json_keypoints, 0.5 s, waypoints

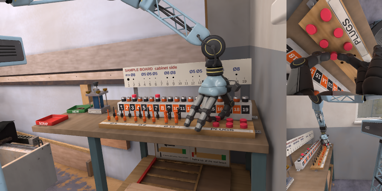R 393 -704 29, 1 -2 -100, -56 83 -2, 17, tips 0 -23 157, 30 119 162, 0 17 159, -30 120 161. Base. Camera -398 -556 311, 97 16 -20, 14 -98 -10
{"arm": {"points": [391.4, -701.3, 149.0, 403.2, -719.1, 29.5, 382.4, -688.5, 28.6], "thumb": [0.0, -22.9, 157.1], "index": [30.3, 119.3, 161.6], "middle": [0.0, 17.4, 159.1], "ring": [-30.3, 119.8, 161.1]}, "base": [0.0, 0.0, 0.000]}

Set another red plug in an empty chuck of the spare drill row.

{"arm": {"points": [435.6, -661.0, 223.4, 443.3, -672.7, 103.8, 430.9, -654.5, 103.2], "thumb": [0.0, -7.9, 150.1], "index": [30.3, 104.5, 171.7], "middle": [0.0, -6.2, 144.5], "ring": [-30.3, 104.8, 171.4]}}
